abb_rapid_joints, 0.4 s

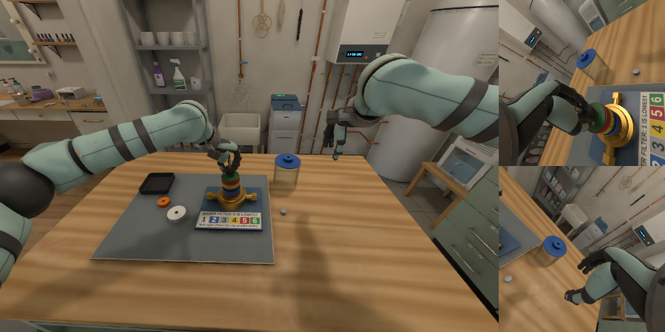R joints 99 68 -66 100 104 -95 85, 570 -196 239, 0 0 -100, 100 0 0, 44, tips 12 11 104, 18 67 105, 3 68 105. L joints 90 49 -64 87 101 -73 39, 597 72 152, 0 1 -100, -77 64 1, 23, tips 12 -22 104, 18 -58 105, 3 -58 104. Torso joints 236. Base. Head 1 28. Camera 157 3 486, 81 2 -59, 2 -100 0
T_ROB_R: MoveAbsJ [98.7,67.9,-65.6,100.4,104.1,-95.4,85.1], vmax, fine, tool0;
T_ROB_R: g_MoveTo 44.1;
T_ROB_R: Set_thumb [12.4,10.7,104.5];
T_ROB_R: Set_index [18.1,67.1,105.3];
T_ROB_R: Set_middle [3.1,67.5,104.8];
T_ROB_L: MoveAbsJ [90.3,49.3,-64.5,86.7,101.1,-73.4,39.0], vmax, fine, tool0;
T_ROB_L: g_MoveTo 23.1;
T_ROB_L: Set_thumb [12.0,-21.9,103.8];
T_ROB_L: Set_index [17.7,-57.7,104.9];
T_ROB_L: Set_middle [3.5,-57.5,104.3];
Set_torso [236.1];
Set_base [0.0,0.0,0.0];
Set_head [1.4,28.4];

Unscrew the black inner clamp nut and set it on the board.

T_ROB_R: g_MoveTo 44.3;
T_ROB_R: Set_thumb [12.6,11.3,104.5];
T_ROB_R: Set_index [18.1,67.7,105.3];
T_ROB_R: Set_middle [3.2,67.2,104.8];
T_ROB_L: MoveAbsJ [104.1,42.7,-81.3,88.4,95.5,-97.8,114.2], vmax, fine, tool0;
T_ROB_L: g_MoveTo 8.1;
T_ROB_L: Set_thumb [14.3,-43.9,95.6];
T_ROB_L: Set_index [16.9,-41.9,99.7];
T_ROB_L: Set_middle [3.6,-50.5,102.2];
Set_base [-0.1,0.0,0.0];
